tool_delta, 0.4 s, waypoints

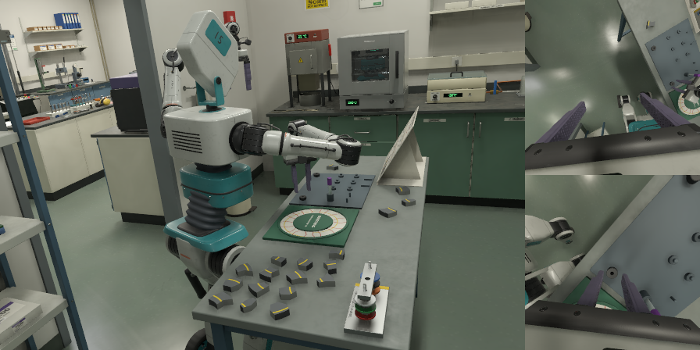R 103 639 1644, 1 100 0, 98 -1 21, 43. L -138 242 2001, 0 100 0, 72 0 -69, 128. Base. Camera 1519, -3 32 95, 100 10 0

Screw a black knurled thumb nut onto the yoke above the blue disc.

R500501525501501500500
